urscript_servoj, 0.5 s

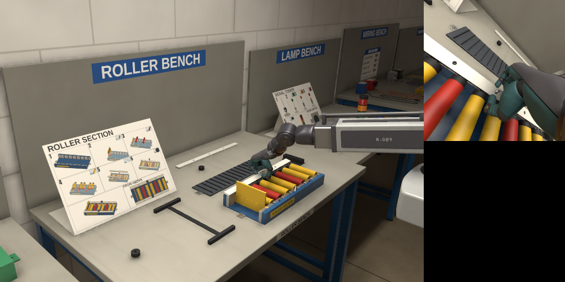R joints -20 81 38 -18 -50 27, 634 181 47, -3 -5 -100, 100 0 -3, 4, tips 18 30 104, 18 65 104, 7 33 70, -8 29 65, -17 31 57. Torso joints 694. Base. Camera -175 1262 704, 66 -66 -35, -70 -71 1
servoj([-0.3517, 1.4123, 0.038, -0.3199, -0.8680, 0.4765])
rq_move(244)
set_thumb([0.018, 0.030, 0.104])
set_index([0.018, 0.065, 0.104])
set_middle([0.007, 0.033, 0.070])
set_ring([-0.008, 0.029, 0.065])
set_little([-0.017, 0.031, 0.057])
set_torso([0.694])
set_base([0.000, 0.000, 0.0000])

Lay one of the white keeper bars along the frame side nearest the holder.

servoj([-0.3490, 1.4039, 0.040, -0.3126, -0.8547, 0.4572])
rq_move(255)
set_thumb([0.019, 0.036, 0.102])
set_index([0.019, 0.060, 0.102])
set_ring([-0.008, 0.029, 0.063])
set_little([-0.016, 0.031, 0.058])
set_base([0.000, 0.000, 0.0001])
